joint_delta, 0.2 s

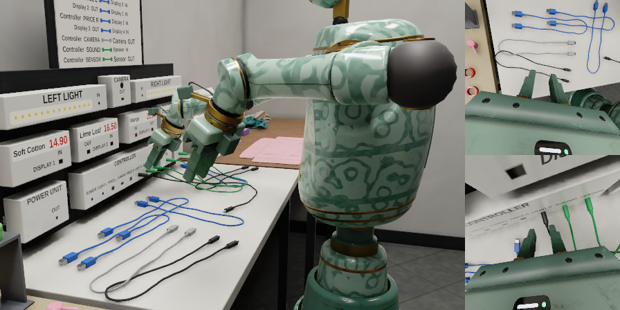R joints 74 24 -79 92 70 -103 112, 591 -118 101, 51 -12 -85, -24 -97 -1, 28. L joints 90 103 -87 139 103 -67 27, 362 351 202, 43 -26 -87, -50 -87 1, 28. Torso joints 334. Base. Camera 198 1179 425, 11 -97 -22, -99 -11 0

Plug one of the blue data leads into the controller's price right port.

R488436485470508427635500 L500500500500500499501500 B500500500
